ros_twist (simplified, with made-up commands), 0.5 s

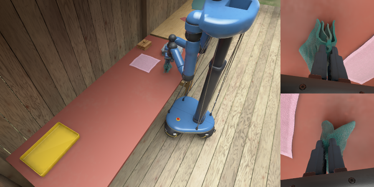R 381 -53 927, 11 10 -99, -88 -45 -15, 11. L 339 31 925, 22 -9 -97, 87 46 15, 9. Base. Camera -254 1407 2055, 39 -57 -73, -84 -54 -3

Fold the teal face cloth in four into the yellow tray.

right_twist: {linear: {x: 0.105, y: 0.016, z: 0.054}, angular: {x: 0.03, y: -0.22, z: -0.20}}
right_gripper: {position: 0.007}
left_twist: {linear: {x: 0.119, y: 0.023, z: 0.053}, angular: {x: 0.04, y: -0.22, z: -0.19}}
left_gripper: {position: 0.005}
cmd_vel: {linear: {x: 0.000, y: 0.000}, angular: {z: 0.000}}
